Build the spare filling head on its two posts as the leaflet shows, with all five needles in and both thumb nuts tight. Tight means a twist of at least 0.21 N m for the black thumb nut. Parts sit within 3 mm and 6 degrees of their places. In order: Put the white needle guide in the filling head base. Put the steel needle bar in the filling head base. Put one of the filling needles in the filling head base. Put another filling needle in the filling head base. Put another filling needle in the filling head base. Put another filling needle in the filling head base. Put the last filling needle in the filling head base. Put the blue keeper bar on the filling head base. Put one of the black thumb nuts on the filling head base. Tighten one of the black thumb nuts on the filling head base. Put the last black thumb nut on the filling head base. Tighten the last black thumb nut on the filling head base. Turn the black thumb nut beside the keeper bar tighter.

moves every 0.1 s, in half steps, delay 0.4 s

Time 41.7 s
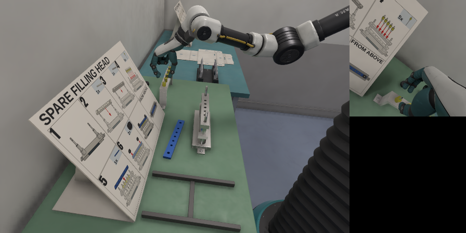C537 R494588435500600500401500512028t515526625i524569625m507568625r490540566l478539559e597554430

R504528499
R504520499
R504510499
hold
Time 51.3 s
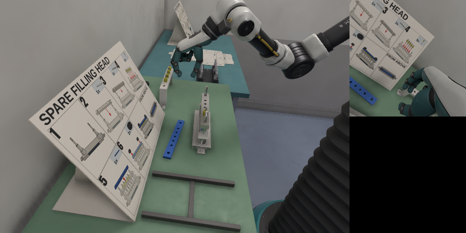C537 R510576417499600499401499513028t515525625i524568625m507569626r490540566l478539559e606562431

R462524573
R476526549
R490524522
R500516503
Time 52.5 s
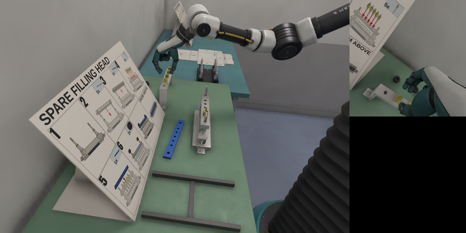C537 R495588445500600500401500513028t515525625i524568625m507569626r490540566l478539559e598552437

R503520497
hold
R504496499
hold
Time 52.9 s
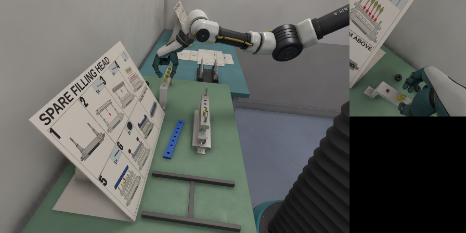C537 R495594445500600500401501512028t515525625i524568625m507569626r490540566l478539559e599554435

hold
Rt500506500i500495500m500494500
hold
Rt500506500i500495500m500494500
Rt500505500i500495500m500494500
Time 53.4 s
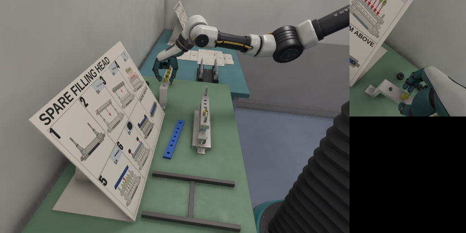C537 R495596445500600500401500512028t515525625i524568625m507569626r490540566l478539559e599554435

Rt500505500i500495500m500494500
Rt500505500i500495500m500494500
Ri500495500m500494500
Rt500500499i500495500m500498499
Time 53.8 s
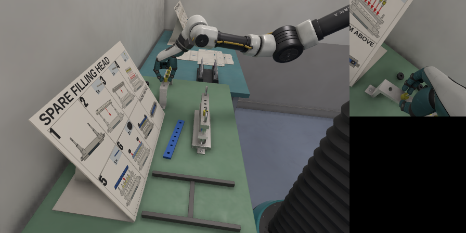C537 R495596445500600500401500512015t515532625i524562625m507561626r490540566l478539559e599554435

Rt500504499i499499500m500497499
Rt500509498i499498499m499496498r500500499
Rt501514496i499497498m499494497r500500497l501500497
Rt501511496m499495497
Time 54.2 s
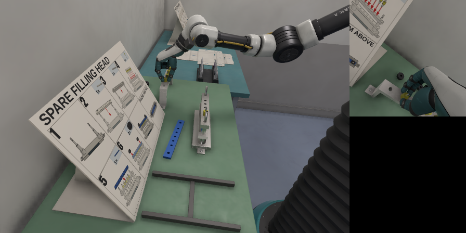C537 R495596445500600500401500512008t515533625i524557626m507556627r490540566l478539559e599554435

R502486499t500510497r500500497
R502470499r500500497l501500498
R502444499l500500498
R504418499r500500497l500500498
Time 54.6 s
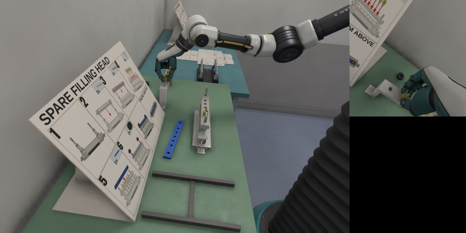C537 R495596445500600500401500512006t516536624i524557625m506556626r490540563l479539557e599554435

R504400499r500500497l500500498
R505394496
R512398483i499495498r499501498l500501498
R526412460
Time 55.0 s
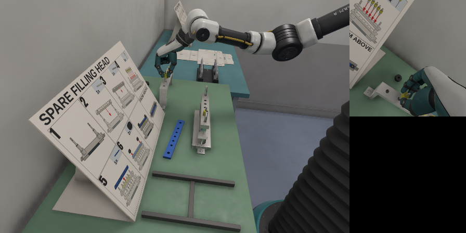C537 R495587445500600500401500513006t515536625i524557625m506556625r491540560l479540555e598552437

R541436434
R555470413t500511497i498495498m500495498r500501499l500501499
R561496402t500512496i498494498m500494498
R563508401r500501499l500501499
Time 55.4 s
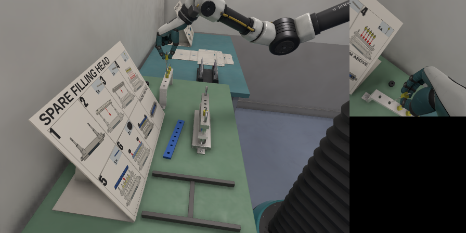C537 R497568442500600500401500513006t515536625i524557625m506556625r490541558l479540552e596549439

R563510398r500501499
R563512398i499493498
R562510399r500501499
R562510399
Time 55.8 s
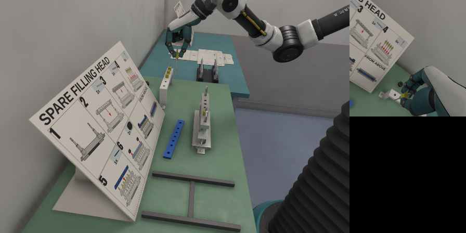C537 R508565424500600500401500513005t515536624i523558625m506556626r490542557l478542551e601557434

R560510400
R555512410
R544516432
R528522458
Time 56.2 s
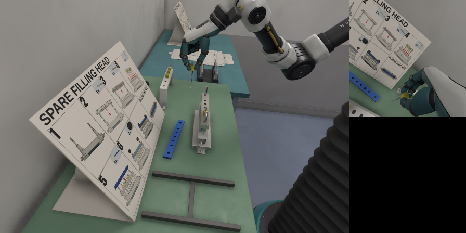C537 R520568404500600500401500513005t515536624i524557625m506556626r490543556l478542551e607567417

R513522481501500502500
hold
hold
hold
